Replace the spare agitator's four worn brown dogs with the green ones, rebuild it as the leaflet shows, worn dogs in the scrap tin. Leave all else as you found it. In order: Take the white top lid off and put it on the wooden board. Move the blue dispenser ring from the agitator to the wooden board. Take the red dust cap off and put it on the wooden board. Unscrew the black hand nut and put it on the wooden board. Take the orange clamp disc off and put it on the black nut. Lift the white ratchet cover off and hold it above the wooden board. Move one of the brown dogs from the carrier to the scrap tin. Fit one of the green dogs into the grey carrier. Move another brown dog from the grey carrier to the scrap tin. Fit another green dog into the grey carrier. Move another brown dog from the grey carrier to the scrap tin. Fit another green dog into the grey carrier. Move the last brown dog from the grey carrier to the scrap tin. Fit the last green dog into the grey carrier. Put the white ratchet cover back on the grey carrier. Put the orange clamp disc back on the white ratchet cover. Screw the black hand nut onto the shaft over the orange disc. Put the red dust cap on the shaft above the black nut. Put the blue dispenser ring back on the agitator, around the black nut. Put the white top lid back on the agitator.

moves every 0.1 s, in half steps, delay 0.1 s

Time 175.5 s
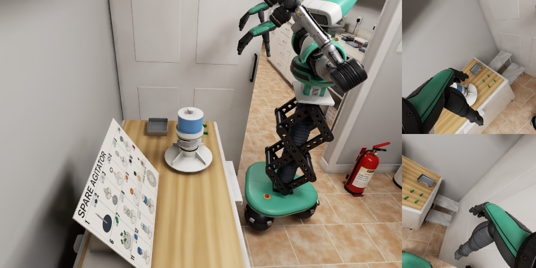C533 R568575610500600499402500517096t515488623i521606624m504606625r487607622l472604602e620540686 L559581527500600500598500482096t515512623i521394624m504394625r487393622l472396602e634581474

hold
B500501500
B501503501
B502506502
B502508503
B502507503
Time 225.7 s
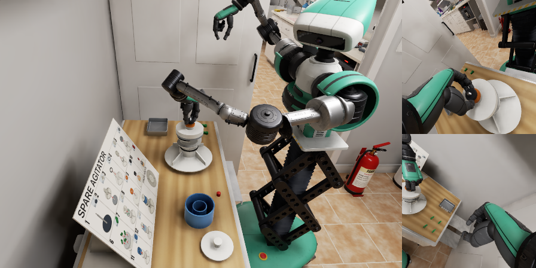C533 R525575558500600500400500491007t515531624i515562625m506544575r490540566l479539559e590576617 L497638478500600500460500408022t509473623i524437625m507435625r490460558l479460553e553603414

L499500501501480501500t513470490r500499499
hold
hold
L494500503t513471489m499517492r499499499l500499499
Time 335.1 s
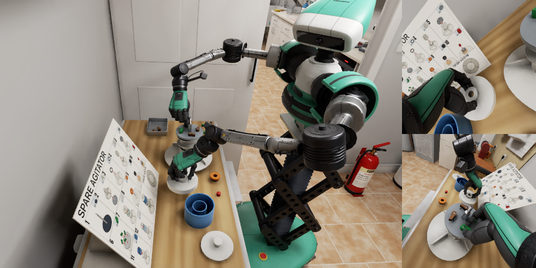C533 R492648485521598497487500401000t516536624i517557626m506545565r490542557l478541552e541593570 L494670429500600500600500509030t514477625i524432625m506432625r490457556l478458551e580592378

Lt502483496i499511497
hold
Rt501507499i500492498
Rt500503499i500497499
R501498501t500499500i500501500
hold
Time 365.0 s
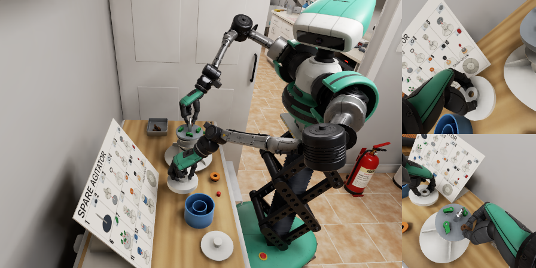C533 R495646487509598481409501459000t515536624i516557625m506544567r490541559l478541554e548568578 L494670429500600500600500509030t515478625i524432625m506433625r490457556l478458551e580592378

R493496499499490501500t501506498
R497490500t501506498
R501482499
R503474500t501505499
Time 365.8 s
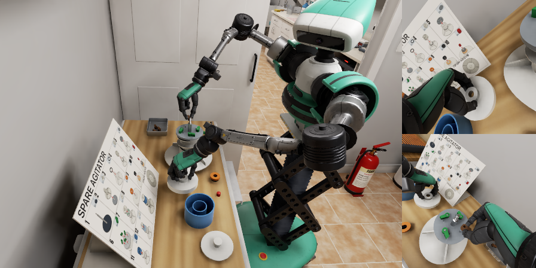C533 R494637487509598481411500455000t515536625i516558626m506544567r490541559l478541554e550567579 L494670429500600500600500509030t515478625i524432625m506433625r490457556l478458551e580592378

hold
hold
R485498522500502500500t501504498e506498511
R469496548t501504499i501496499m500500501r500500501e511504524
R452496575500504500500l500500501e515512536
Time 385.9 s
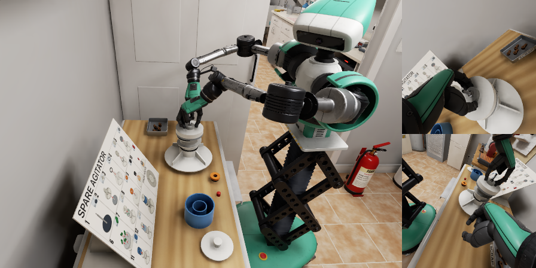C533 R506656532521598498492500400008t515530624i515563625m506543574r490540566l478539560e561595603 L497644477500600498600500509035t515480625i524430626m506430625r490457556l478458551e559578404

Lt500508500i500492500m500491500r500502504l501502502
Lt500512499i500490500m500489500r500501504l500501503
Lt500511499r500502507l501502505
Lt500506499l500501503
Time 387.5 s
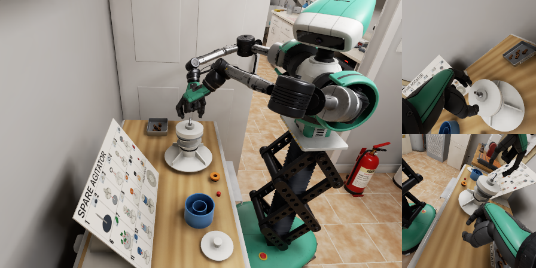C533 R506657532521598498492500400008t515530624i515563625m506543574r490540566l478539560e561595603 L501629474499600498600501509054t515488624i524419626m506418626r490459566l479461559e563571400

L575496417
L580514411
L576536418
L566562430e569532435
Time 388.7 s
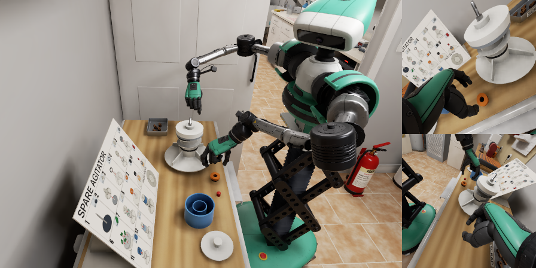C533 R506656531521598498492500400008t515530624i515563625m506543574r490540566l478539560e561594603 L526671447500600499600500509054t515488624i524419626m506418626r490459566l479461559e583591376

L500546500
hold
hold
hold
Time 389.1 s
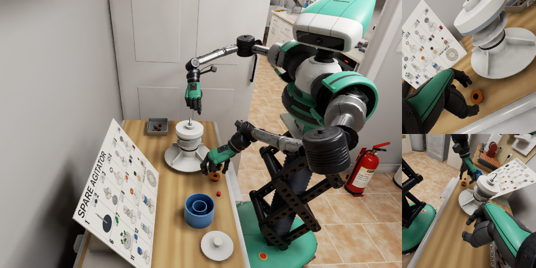C533 R505656532521598498492500400008t515530624i515563625m506543574r490540566l478539560e561595603 L526677447500600499600500509054t515488624i524419626m506418626r490459566l479461559e582593377

hold
L500500500
L500508500t500495500i500505500m500505500
L500522500
L503530500t500495500i500505500m500505500
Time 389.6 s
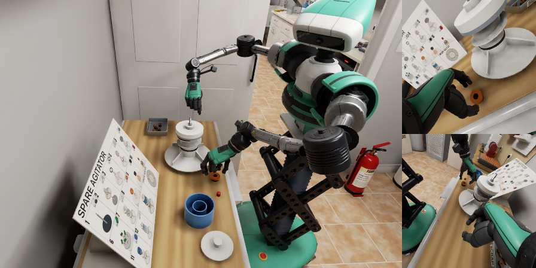C533 R506656532521598498492500400008t515530624i515563625m506543574r490540566l478539560e561595603 L526678447500600499600500509050t515486624i524421626m506421626r490459566l479461559e581594377

L503528500501500501500t500496500i500505500m500505500
L500520500t500496500i500506500m500505500
L500510500i500506500m500505500
Lt500496500i500506500m500505500
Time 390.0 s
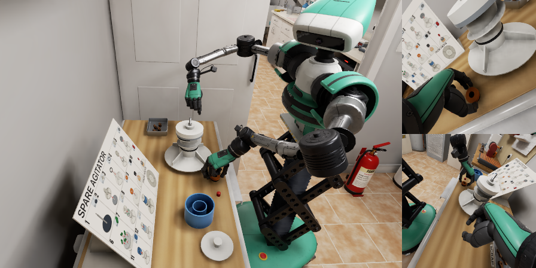C533 R506656531521598498492500400008t515530624i515563625m506543574r490540566l478539560e561595603 L526683447500600500600500509039t515481624i524428626m506427626r490459566l479461559e581597378

Lt499496500i500506500m500505500
Lt500501500i500501500m500505500
Lt500501500m500506500
Lt500496499i499503499m500501499
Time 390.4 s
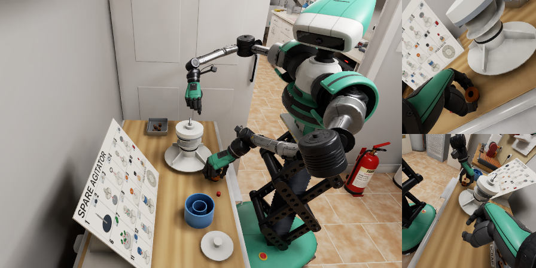C533 R506656532521598498492500400008t515530624i515563625m506543574r490540566l478539560e561595603 L526683447500600500600500509034t515481625i524431626m506432626r490459566l479461559e581597378

Lt500490499i499506499m500501499r500500498l500499499
Lr500500497l500500497
Lt501491499m500502499l501500497
L500496500i500506499r500500497l501500497
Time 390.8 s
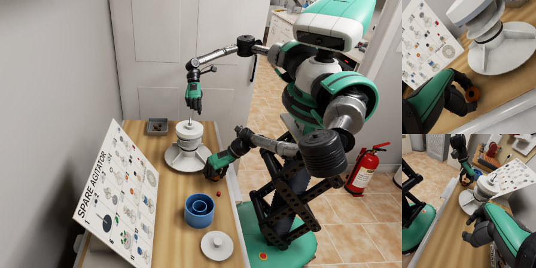C533 R506656532521598498492500400008t515530624i515563625m506543574r490540566l478539560e561595603 L526683447500600500600500509032t514479624i524432626m506433625r490459564l479461557e581597378

L500490500m500503499r500500497l501499497
L500480500t501491498
L500472500r500500497l500500498
L500466500i499507498l500500498
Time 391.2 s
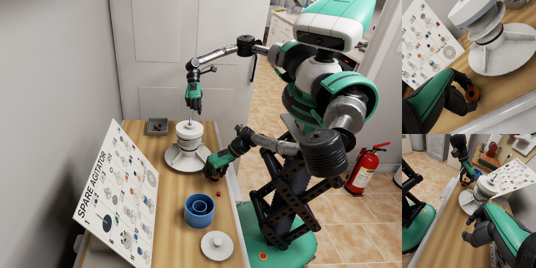C533 R505656531521598498492500400008t515530624i515563625m506543574r490540566l478539560e561595603 L526680447499600500600501509031t515478624i524432626m506433625r490459561l479460554e582595377

L500464500r500499497e507480496
L500470500t502491498l500499498
Lt502490498r500499498
Lr500499498l500499499
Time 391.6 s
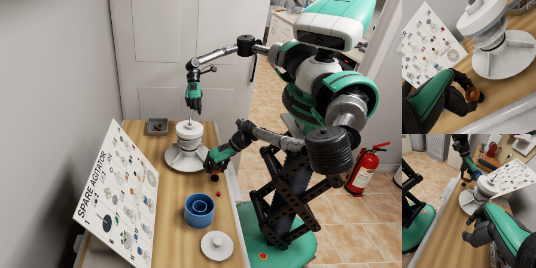C533 R506656532521598498492500400008t515530624i515563625m506543574r490540566l478539560e561594603 L526674447499600500600501509031t515479624i524432626m506433625r490459558l479460552e583593376

Ll500499499
Lt502489498i498507498
L500494500m500503499r499499499l500499500
L499470504
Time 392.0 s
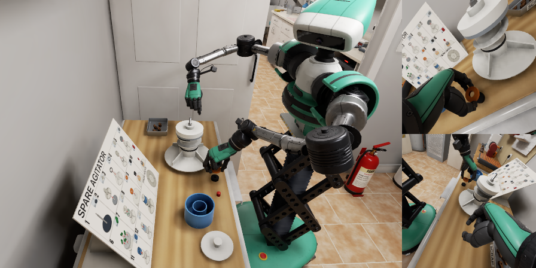C533 R505656531521598498492500400008t515530624i515563625m506543574r490540566l478539560e561594603 L526674447500600500600500509031t515478624i524432625m506433625r490458556l478459551e583593376

L496440507i499508498
L492408509501500499500t501488498e510458495
L489388512
L488380513
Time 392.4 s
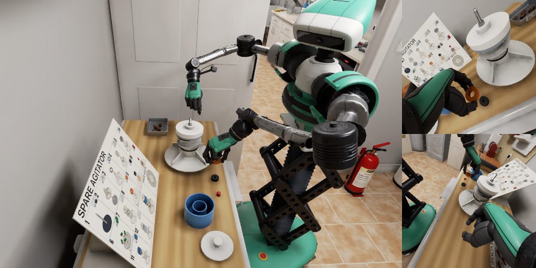C533 R506657532521598498492500400008t515530624i515563625m506543574r490540566l478539560e561595603 L524658448500600500600500509030t515478624i524432625m506434625r489457556l478458551e585586376

L486378517
L477384528
L462396541e464446535
L443422561
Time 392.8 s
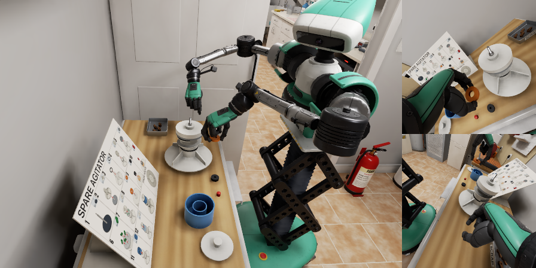C533 R506656531521598498492500400008t515530624i515563625m506543574r490540566l478539560e561595603 L520635454500600500600500509030t515478624i524432625m506434625r489457556l478458551e582577379

L429448576
L421478585
L421492585e428484586
L432504573
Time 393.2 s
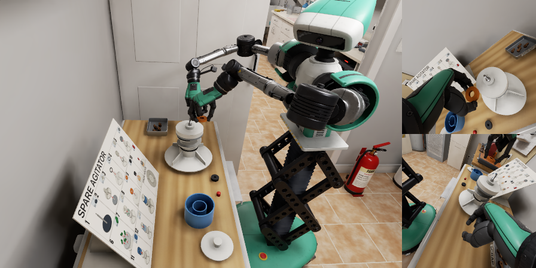C533 R505657532521598498492500400008t515530624i515563625m506543574r490540566l478539560e561594603 L503629471501600499600499509030t515478624i524432625m506434625r489457556l478458551e567571395

L449514554
L470526529
L488538510
L499542499
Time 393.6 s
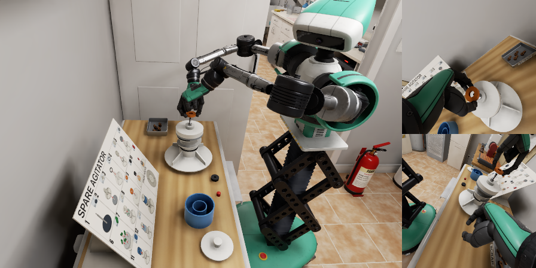C533 R505656532521598498492500400008t515530624i515563625m506543574r490540566l478539560e561595603 L497633477501600500600500509030t515478624i524432625m506434625r489457556l478458551e561573403

L500542497
L500526497
hold
hold
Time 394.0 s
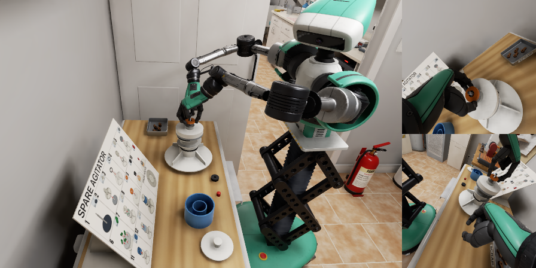C533 R505656532521598498492500400008t515530624i515563625m506543574r490540566l478539560e561595603 L497639477500600500600500509030t515478624i524432625m506434625r489457556l478458551e560576403

hold
L501500501
L501502501
L500504500
L500506500
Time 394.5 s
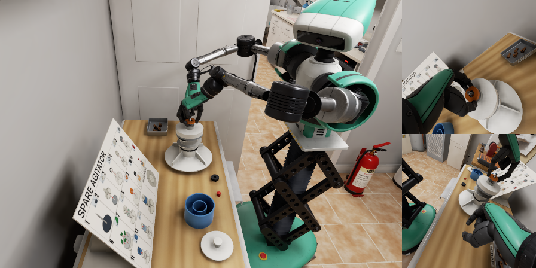C533 R506656532521598498492500400008t515530624i515563625m506543574r490540566l478539560e561595603 L497639477500600500600500509030t515478624i524432625m506434625r489457556l478458551e560576403

L500506500
L500508500
L500508500
L500508500
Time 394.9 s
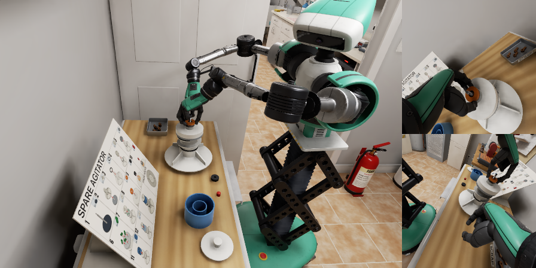C533 R506656532521598498492500400008t515530624i515563625m506543574r490540566l478539560e561595603 L497641477500600500600500509030t515478624i524432625m506434625r489457556l478458551e559577403

L500508500
L503508500
hold
L500502500
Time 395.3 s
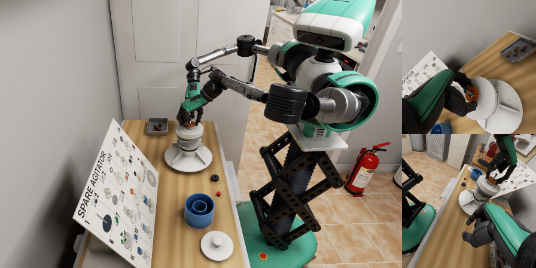C533 R505656531521598498492500400008t515530624i515563625m506543574r490540566l478539560e561595603 L497642477500600500600500509030t515478624i524432625m506433625r489457556l478458551e559577403

hold
hold
hold
Lt501494499i500504499m500501500
Lt500501500i500501500m500501500
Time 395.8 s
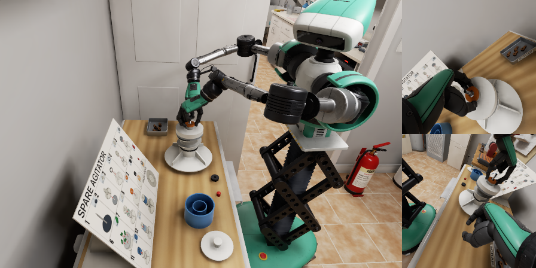C533 R506656531521598498492500400008t515530624i515563625m506543574r490540566l478539560e561595603 L497642477500600500600500509031t515478624i524432625m506433625r489457556l478458551e559577403

Li500499500m500499500
Lt500502500i500498500m500498500
Lt500502500i500497500m500497500
Lt500503500i500497500m500497500
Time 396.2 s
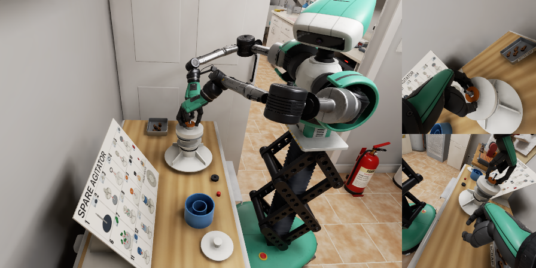C533 R506656532521598498492500400008t515530624i515563625m506543574r490540566l478539560e561595603 L497642477500600500600500509035t515481624i524429626m506431625r489457556l478458551e559577403

Lt500507500i500491500m500490500r500501504l501502502
Li500491500m500490500l501503503
Lt501504500m500491500r500502507l501502505
hold
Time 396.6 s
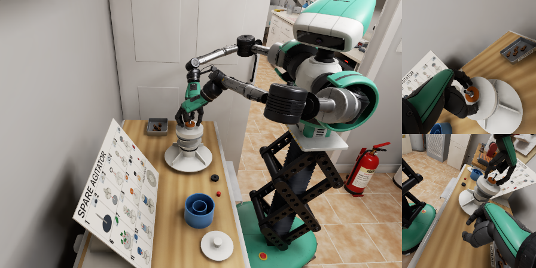C533 R506656532521598498492500400008t515530624i515563625m506543574r490540566l478539560e561595603 L497642477500600500600500509051t515487624i524420626m506421625r490459560l479461554e559577403

Lr500499503l500500503
Lr500500502
Lr500500502l500500502
L500496500
Ll501500502
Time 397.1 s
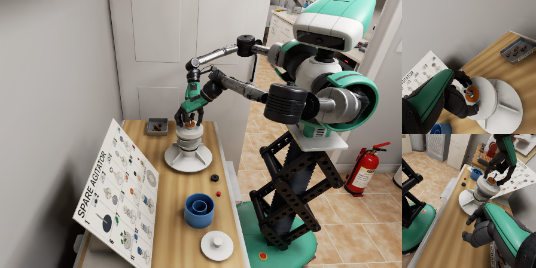C533 R506656532521598498492500400008t515530624i515563625m506543574r490540566l478539560e561595603 L497642477500600500600500509052t515487624i524420626m506420625r490459565l478461558e559577403

L501494499r500501501
L503480500e506484497
L501452501e507472501
L510434493
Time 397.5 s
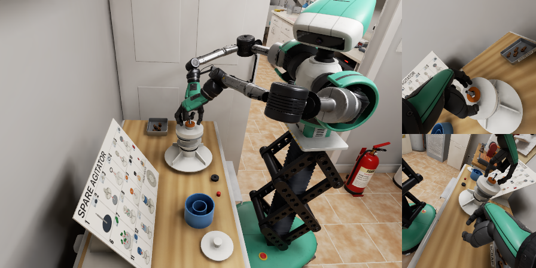C533 R505656531521598498492500400008t515530624i515563625m506543574r490540566l478539560e561594603 L497638477500600500600500509052t515487624i524420626m506419625r490460566l479461559e560574403

L526432475
L546448450
L567474428
L578502417e572504417
